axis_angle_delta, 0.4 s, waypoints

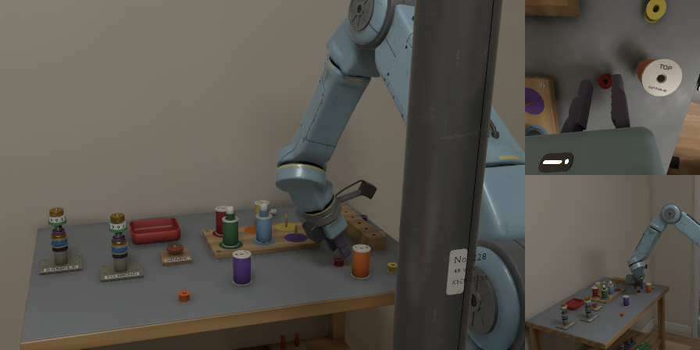R 581 -29 836, 13 -48 -87, -97 -25 -1, 26. Base. Camera -416 413 1297, 92 -27 -28, -28 -96 0

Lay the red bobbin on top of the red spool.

position: 0.2 0.0 -2.0; rotation: -0.14 0.17 -0.98 0.2
